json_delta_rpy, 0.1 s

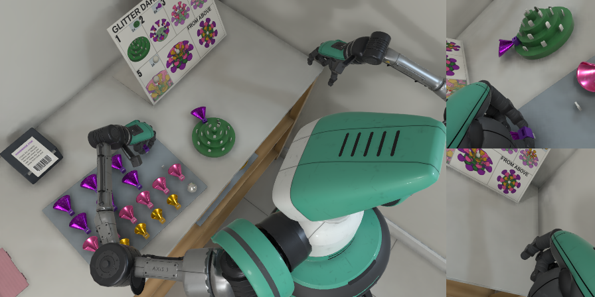R 388 -331 1032, -1 -1 -100, 100 -1 -1, 52, tips 15 1 125, 15 92 126, 6 43 74, -10 40 66, -22 39 59. L 553 193 836, 0 0 -100, -17 99 0, 3, tips 15 -33 125, 16 -59 126, 7 -43 74, -10 -40 66, -21 -39 60. Camera 27 384 1938, 31 -32 -89, -59 -80 8

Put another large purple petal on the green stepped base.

{"left": {"position": {"x": -0.4, "y": -1.6, "z": 13.8}, "grip": 0.00, "thumb": {"thumb_x": 0.9, "thumb_y": -5.1, "thumb_z": -1.8}, "index": {"index_x": 1.1, "index_y": 3.6, "index_z": -1.6}, "ring": {"ring_x": 0.0, "ring_y": 0.0, "ring_z": -1.3}}}
